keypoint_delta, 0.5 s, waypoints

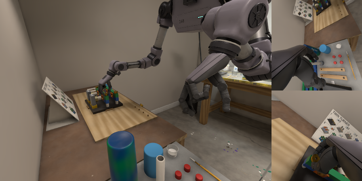R -241 325 923, 1 100 0, -87 1 -50, 22, tips 15 28 124, 22 66 126, 5 65 125, -12 42 56, -28 39 52. L 183 168 314, 16 93 -34, 87 -30 -40, 65, tips 15 -7 125, 24 -86 125, 5 -87 125, -11 -40 66, -27 -37 60. Base. Camera 466, -2 32 95, 100 5 0

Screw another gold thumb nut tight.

R499500500484500466512500534t503518494i499489497m500492497r500500500l500500500 L498501500506497498498501500t500500500i500500500m500499500r500500499l500500500 B500499500
